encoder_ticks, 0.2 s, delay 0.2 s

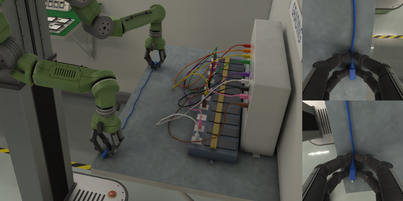R joints -9 -61 58 84 30 -99 45, 259 -171 15, 0 -1 -100, 99 -11 0, 1, tips 19 -6 147, 18 10 147, -18 13 147, -18 -14 147. L joints 55 -24 42 74 36 -111 -20, 265 466 16, 0 1 -100, -100 2 0, 2, tips 19 7 147, 18 -11 147, -18 -13 147, -18 14 147. Torso joints 830. Base. Camera 611 -1024 816, -20 81 -55, 97 25 2
1945,1358,2713,3007,2387,927,2565,1,19,-6,147,18,10,147,-18,13,147,-18,-14,147,2676,1774,2526,2888,2455,782,1821,2,19,7,147,18,-11,147,-18,-13,147,-18,14,147,830,0,0,2048

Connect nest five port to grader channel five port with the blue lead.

1945,1359,2713,3004,2388,925,2565,0,19,-2,147,18,2,147,-18,12,146,-18,-13,146,2676,1776,2524,2886,2452,784,1820,0,19,-2,145,18,1,144,-18,-8,145,-18,8,145,829,0,0,2048
